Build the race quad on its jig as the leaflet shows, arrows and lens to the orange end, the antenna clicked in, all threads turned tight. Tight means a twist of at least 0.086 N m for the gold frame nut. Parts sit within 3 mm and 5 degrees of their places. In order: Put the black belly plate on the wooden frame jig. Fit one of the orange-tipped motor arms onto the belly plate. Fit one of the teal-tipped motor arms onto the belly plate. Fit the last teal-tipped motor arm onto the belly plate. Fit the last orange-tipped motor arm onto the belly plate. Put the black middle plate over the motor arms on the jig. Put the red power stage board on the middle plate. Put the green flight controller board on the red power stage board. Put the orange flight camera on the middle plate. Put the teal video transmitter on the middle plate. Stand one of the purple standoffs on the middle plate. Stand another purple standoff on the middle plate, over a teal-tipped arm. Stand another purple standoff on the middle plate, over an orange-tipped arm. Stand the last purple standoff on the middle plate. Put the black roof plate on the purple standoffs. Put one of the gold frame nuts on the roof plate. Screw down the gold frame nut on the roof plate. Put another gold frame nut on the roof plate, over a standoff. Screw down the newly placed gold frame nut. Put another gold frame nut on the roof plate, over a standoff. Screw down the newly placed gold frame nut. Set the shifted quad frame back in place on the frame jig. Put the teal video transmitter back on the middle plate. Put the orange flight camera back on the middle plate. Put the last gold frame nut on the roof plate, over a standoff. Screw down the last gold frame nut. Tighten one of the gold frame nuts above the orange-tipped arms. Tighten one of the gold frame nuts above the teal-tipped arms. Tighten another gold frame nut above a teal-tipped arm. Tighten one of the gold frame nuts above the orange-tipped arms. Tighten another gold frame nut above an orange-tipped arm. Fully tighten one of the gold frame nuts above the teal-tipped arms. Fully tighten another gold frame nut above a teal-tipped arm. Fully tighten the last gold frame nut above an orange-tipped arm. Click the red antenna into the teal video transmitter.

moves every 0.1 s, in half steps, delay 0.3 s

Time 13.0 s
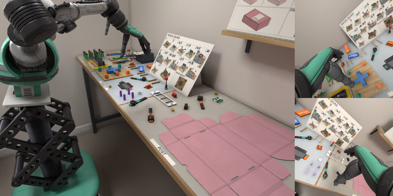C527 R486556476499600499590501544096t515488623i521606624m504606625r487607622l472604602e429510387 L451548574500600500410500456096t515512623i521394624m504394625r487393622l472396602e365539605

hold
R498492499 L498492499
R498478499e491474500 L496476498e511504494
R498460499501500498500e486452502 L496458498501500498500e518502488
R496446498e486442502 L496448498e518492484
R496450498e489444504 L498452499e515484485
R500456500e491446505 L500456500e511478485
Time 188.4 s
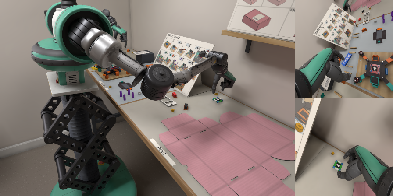C527 R591604477491599514587501550032t515514624i515579626m506544574r490540566l479539560e510561404 L455574596500600500407500536033t515487625i515420625m506457574r490460566l479461559e353526584

R500500500
hold
hold
R502508501
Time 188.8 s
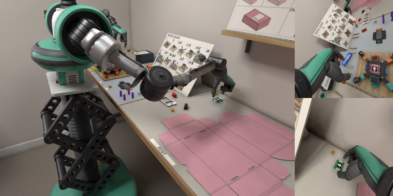C527 R592608477492599514587500549032t515514624i515579626m506544574r490540566l479539560e509562405 L455574596500600500407500536033t515487625i515420625m506457574r490460566l479461559e353526584

R503516502
R503524504
R501528503500498500500
R500526500
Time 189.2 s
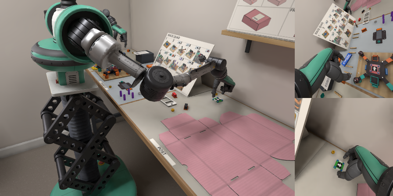C527 R592609478492599514587500549032t515514624i515579626m506544574r490540566l479539560e509562405 L455574596500600500407500536033t515487625i515420625m506457574r490460566l479461559e353526584

R501520498
R500510500
R500504500
hold
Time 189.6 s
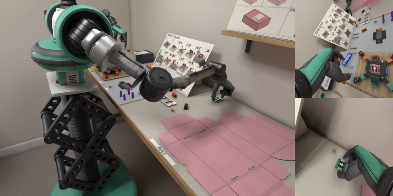C527 R592615478492599514587500550032t515514624i515579626m506544574r490540566l479539560e509564407 L455574596500600500407500536033t515487625i515420625m506457574r490460566l479461559e353526584

hold
R500502500
hold
R500504500
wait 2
Rt500506500i500495500
hold
Ri500495500
Rt500505500i500495500
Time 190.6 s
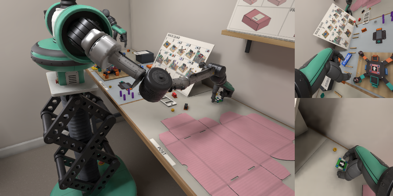C527 R592616478492599514587500550033t515514624i515579626m506544574r490540566l479539560e509564407 L455574596500600500407500536033t515487625i515420625m506457574r490460566l479461559e353526584

Ri500495500
Rt500505500i500494500
Rt500505500i500494500
Rt500501500i500498500
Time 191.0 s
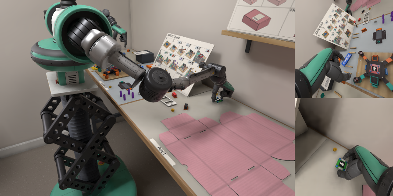C527 R592616478492599514587500550027t515517624i515574626m506544574r490540566l479539560e509564407 L455574596500600500407500536033t515487625i515420625m506457574r490460566l479461559e353526584

R500504500t500506499i500494498m500500499r500500499l500500499
Rt501511498i501490497m500500497r500500497l501500497
Rt501512498
Ri501491498m500500497r500500497l501501497
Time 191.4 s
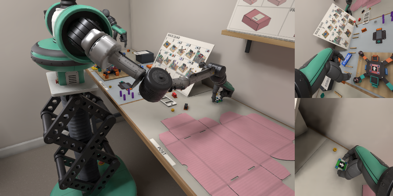C527 R592616478492599514587500550025t515518625i515570626m506544574r490540566l479539560e509564407 L455574596500600500407500536033t515487625i515420625m506457574r490460566l479461559e353526584

Rm500500497r500500497l501501497
Rm500500497r500500497
Rm500500497r500500497l500500498
R500498500
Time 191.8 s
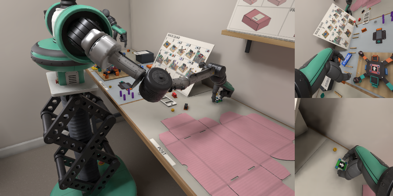C527 R592616478492599513587500550023t515518624i515569625m506544570r490540562l479539556e509564407 L455574596500600500407500536033t515487625i515420625m506457574r490460566l479461559e353526584

R500486500m500500497r500501497l500500498
R497464498500498500500
R487440490498494499500t500508499i500494499m500500497l500501499
R466428474497484496500t500505499i500496499m500500499r499502500
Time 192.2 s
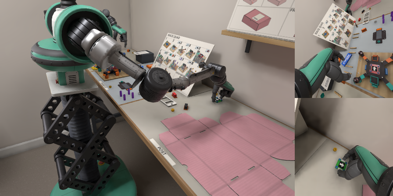C527 R592616478492599513587500550023t515518624i515569625m506544567r491540559l479540553e509564407 L455574596500600500407500536033t515487625i515420625m506457574r490460566l479461559e353526584

R437430453496470495500t500506499m500500501r499501501l500501501e481464416
R416434437495458497500t500507499i501494499e470452398
R407436429495452497500t500508499i501492499
R405438428494452494500t500509499i501491499m500500499r500501499l500500499
